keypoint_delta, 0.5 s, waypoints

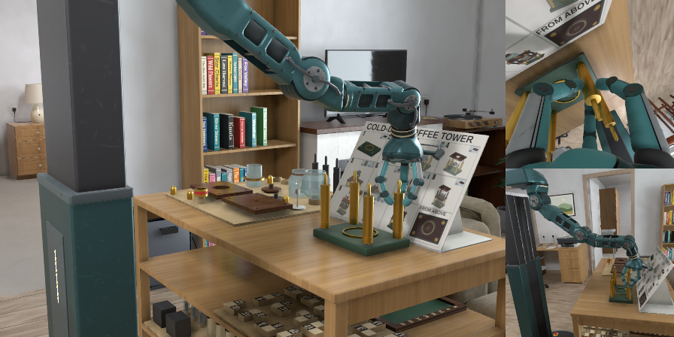R 345 336 1441, -10 96 -26, -38 -28 -88, 24, tips 0 -20 151, 17 10 152, -18 10 152. Base. Camera 1273, 0 18 98, 100 1 0

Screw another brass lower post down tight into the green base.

R462500492521503512625497518t500496501i503502500m496502500 B500500500
